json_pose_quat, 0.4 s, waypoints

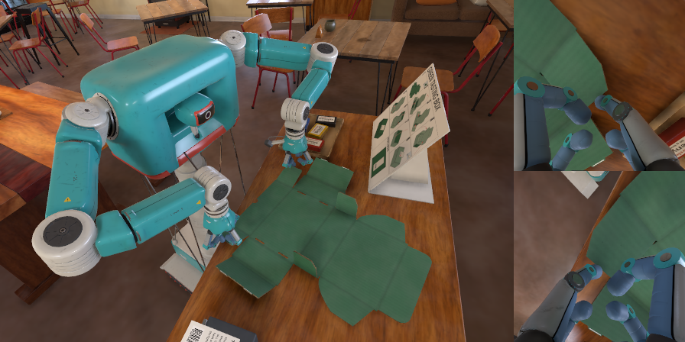R 365 -198 43, -2 -3 -100, 100 0 -2, 11, tips 0 -5 125, 19 0 91, 0 19 91, -20 0 91. L 362 177 44, -2 2 -100, -100 0 2, 9, tips 0 3 124, 20 0 91, 0 -19 91, -19 0 91. Base. Camera 768 -484 719, -49 56 -67, 79 60 -8
{"right": {"position": [0.365, -0.198, 0.043], "rotation": [0.003, 0.707, 0.707, -0.014], "gripper": 0.011, "thumb": [0.000, -0.005, 0.125], "index": [0.019, 0.000, 0.091], "middle": [0.000, 0.019, 0.091], "ring": [-0.020, 0.000, 0.091]}, "left": {"position": [0.362, 0.177, 0.044], "rotation": [0.001, -0.706, 0.708, 0.012], "gripper": 0.009, "thumb": [0.000, 0.003, 0.124], "index": [0.020, 0.000, 0.091], "middle": [0.000, -0.019, 0.091], "ring": [-0.019, 0.000, 0.091]}, "base": [0.000, 0.000, 0.000]}

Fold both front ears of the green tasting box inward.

{"right": {"position": [0.366, -0.176, 0.068], "rotation": [-0.051, 0.706, 0.705, -0.050], "gripper": 0.010, "thumb": [0.000, -0.004, 0.126]}, "left": {"position": [0.364, 0.156, 0.069], "rotation": [-0.049, -0.702, 0.708, 0.049], "middle": [0.000, -0.020, 0.091]}}
